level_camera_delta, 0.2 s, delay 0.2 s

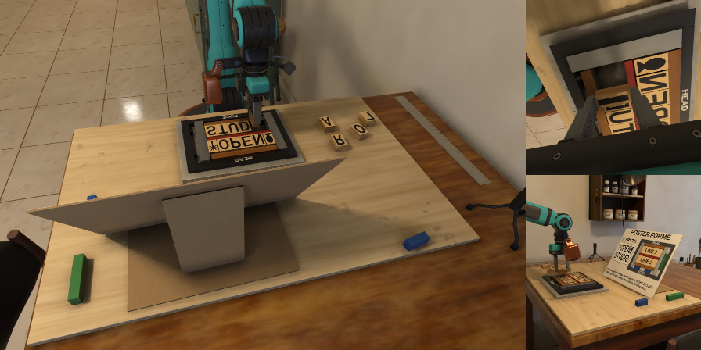R -7 506 729, 0 100 0, 25 0 -97, 47. Camera 593, 2 71 70, 100 -3 0

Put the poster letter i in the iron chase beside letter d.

R501505500500500500485
